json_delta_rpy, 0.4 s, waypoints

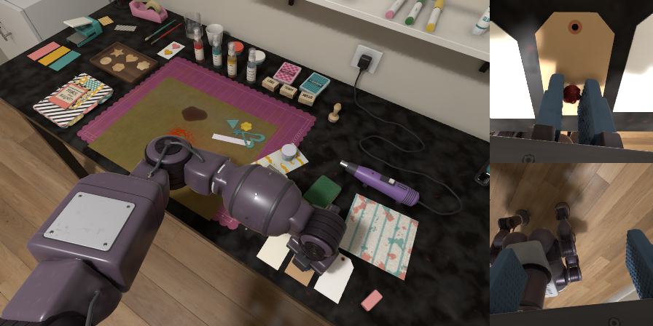R 530 -306 304, 0 0 -100, 0 -100 0, 94. L 675 347 26, -1 -1 -100, 57 -82 0, 17. Camera 486 187 726, 12 54 -83, 98 -20 1

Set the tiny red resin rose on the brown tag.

{"right": {"position": {"x": 0.0, "y": 0.0, "z": -0.1}}, "left": {"position": {"x": 0.0, "y": -0.3, "z": -6.0}, "rotation": {"roll": 0.4, "pitch": -0.3, "yaw": 0.0}, "grip": 0.13}}
